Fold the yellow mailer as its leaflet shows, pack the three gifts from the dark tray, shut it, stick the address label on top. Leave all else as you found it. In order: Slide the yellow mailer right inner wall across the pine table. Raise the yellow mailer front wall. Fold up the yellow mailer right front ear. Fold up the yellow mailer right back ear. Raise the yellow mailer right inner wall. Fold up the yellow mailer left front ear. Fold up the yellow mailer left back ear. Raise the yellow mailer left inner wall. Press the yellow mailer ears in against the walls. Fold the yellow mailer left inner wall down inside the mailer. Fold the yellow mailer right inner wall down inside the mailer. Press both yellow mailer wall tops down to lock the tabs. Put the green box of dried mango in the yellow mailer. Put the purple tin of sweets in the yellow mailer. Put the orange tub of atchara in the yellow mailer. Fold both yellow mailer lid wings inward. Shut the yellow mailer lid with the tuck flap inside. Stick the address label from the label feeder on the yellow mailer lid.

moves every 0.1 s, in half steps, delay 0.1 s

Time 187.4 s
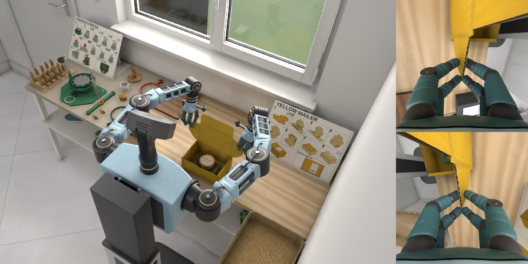C546 R567826536478597486560525576000t519494631i519509631m481505631r481494631e567766468 L500826580494597474449475418002t519508631i519489631m481493632r481507632e443768546

Ri500470480r500528481 Lt500482491i500525487m500522486r500478486
Lt500479488i500531481m500528481r500472481
R496496493500508500500 L496498493500492500500
R490496487500520500500 L491498486500478500500
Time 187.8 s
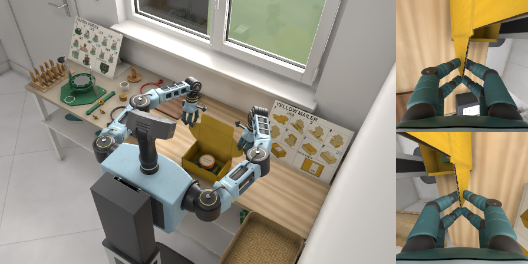C546 R567826536478597486560524576000t519494630i519507631m481504630r481494630e567765467 L500826580494597475449475418000t519505631i519492631m481495630r481505630e443768546

R484498482500534500500 L487498479500464500500
R482498479501540499500 L484496473501456499500
R479498479501544499500 L486496472501454499500
R477498480501544499500 L489498472501454499500e452490511
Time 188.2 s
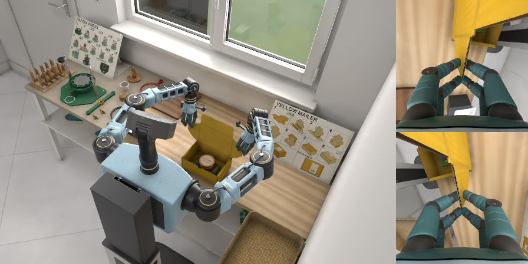C546 R565826534477597491573524564000t518494630i519507631m481504630r481494630e572764461 L499826577499597475466476409000t518505631i519492631m481495630r481505630e433768549

R477498480500544500500e521490465 L491498472500454500500
R476498482501544501500e518488473 L493498470500454500500
R474498483503544500500 L494498469501454499500
R472498486503544500500 L496498467501454499500
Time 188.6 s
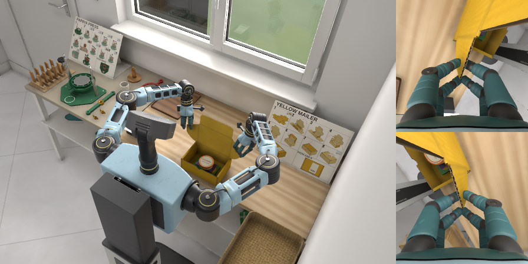C546 R562826531476597497587522544000t518495630i519508631m481504630r481494630e576762455 L497826573506597477491477403000t518505631i519492631m481495630r481505630e425766551

R472500486501544499500 L498500467501456499500
R472500489501544499500 L501500467501456499500
R472502492503542500500 L503500469501456499500
R472502492503542500500 L504502467503456497500
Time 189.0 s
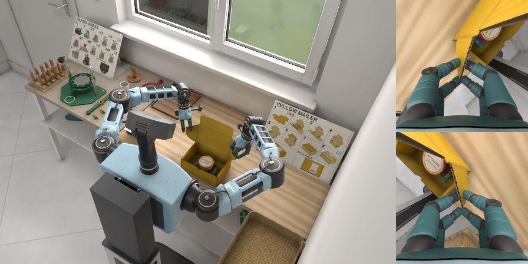C546 R557826529478597505596521520000t518495630i519508631m481504630r481494630e578761450 L497826569512597481517479404000t518505630i519492631m481495630r481505630e418765551

R472502492503542500500 L506502469503456497500
R470504493503544500500 L507504470503456497500
R470504496504544499500 L508504469501454496500
R470506496504542499500 L510504470501454496500
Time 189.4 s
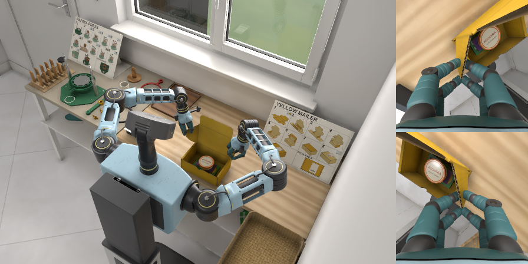C546 R553826528480597512598520496000t518495630i519508631m481504630r481494630e579760447 L498827564518597487541480411000t518505630i519492631m481495630r481505630e414764551

R472506497506542500500 L511506472501456496500
R472506500504542501500 L511506472501456496500
R473508501504542501500 L513506473501456496500
R472508503506542500500e497488503 L514508475501456496500
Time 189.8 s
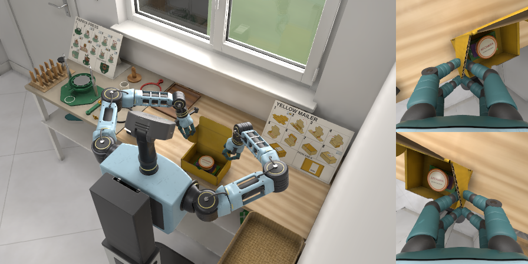C546 R549827528485597519594520473000t518495630i519507631m481504630r481494630e580758446 L499827560523597494562480424000t519505630i519492631m481495630r481505630e412763551

R473508504507542501500e496486504 L514508475501456493500
R473508504507542501500 L515508476501456493500
R475508506508542503500 L517508477500456492500
R475508506508542503500 L518508479500456492500e508492500
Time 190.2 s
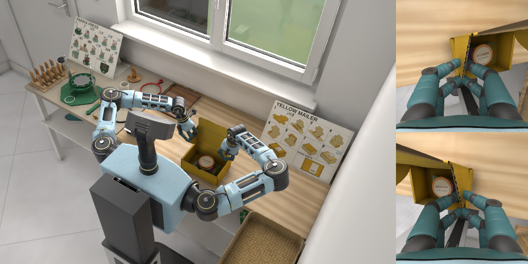C546 R544828528490596526585522451000t518495630i519507630m481504630r481494630e579756446 L502828556528596501579478442000t519505631i519492631m481495630r481505630e411762551

R480508506507536504500 L514508483500464492500
R487506504 L510506490
R494504503501510501500
L501504499500498500500
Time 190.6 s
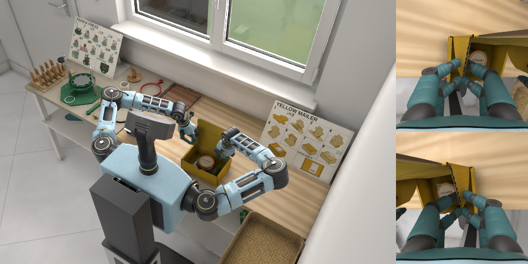C546 R541828529494595531574525437000t518495630i519507630m481504630r481494630e579755447 L504829553531595507587475458000t519505631i519492631m481495630r481505630e412761551

hold
hold
hold
hold
Ri499470481 Le497534503
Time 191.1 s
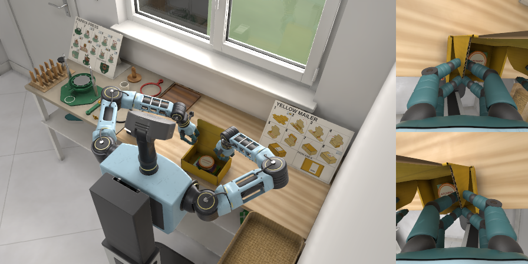C546 R541829529494595531573525437000t518495630i519507630m481504630r481494630e579755447 L504829553531595508588475459000t519505631i519492631m481495630r481505630e412761551

Le497566503
Re499500504 Le493592501
Le496608496
Ri499470481 L500502500e499622490
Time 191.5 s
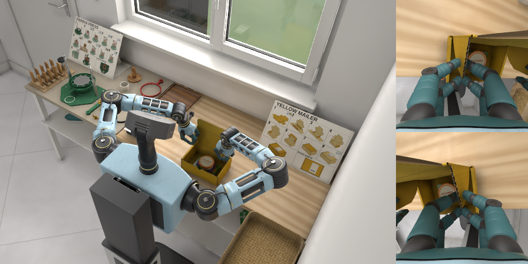C546 R541829529494595531573525437000t518494630i519507630m481504630r481494630e579755447 L504829553531595507587475459000t519505631i519492631m481495630r481505630e411772551

Rt501519489i499470481 Le506612483
Ri499470481 Le511608477
Ri499470481 Le518606470
Ri499470481 Le525604463
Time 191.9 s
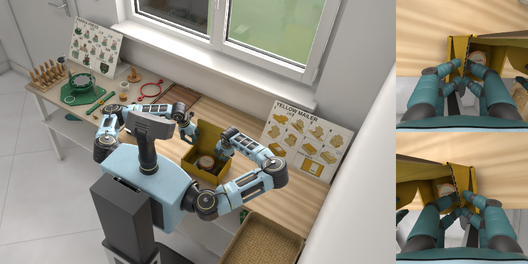C546 R541828530494595531573525437000t519494630i519507630m481504630r481494630e579755447 L504828553531595507587475459000t519505631i519492631m481495630r481505630e411785549

Ri499471481e506528500 L500504500e524580467
Ri499471481e511560494 Le515548479
Ri499470481e514586491
Ri499470481e510600490 Le503508497
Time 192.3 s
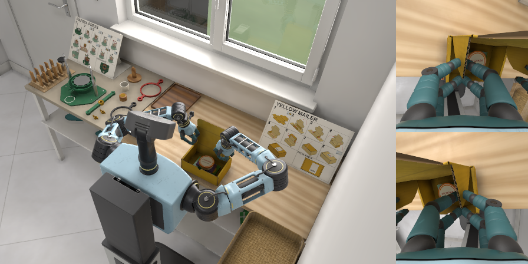C546 R541828530494595531573525437000t519494630i519507630m481504630r481494630e580762446 L504828553531595507588475459000t519505631i519492631m481495630r481505630e415800544

Ri499470481e504608490
Ri499470481e497606492
Ri499470481e489606494
R500502500i499470481e480606497
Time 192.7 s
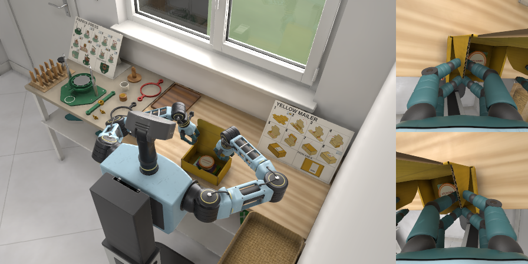C546 R541828530494595531573525437000t519494630i519507630m481504630r481494630e580778445 L504828553531595508588475459000t519505631i519492631m481495630r481505630e415800544

Re470606502
R497506494504498499500e472592494 L494506494501500499500
R491512483511496494500e486566475 L487510482506498494500
R486520472523494491500 L482518470513498487500
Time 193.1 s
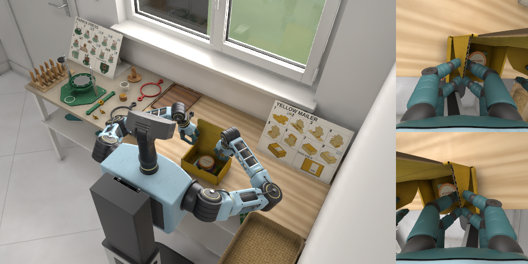C546 R541829529494594533574526438000t519494630i519507630m481504630r481494630e577793444 L504829553532594509588474459000t519505631i519492631m481495630r481505630e413800544

R484528468532492490500 L479526468518500479500
R486532469538492490500 L479532468524504470500
R486536472540490491500 L480536472527508467500
R487536473541488490500 L480538475528512466500
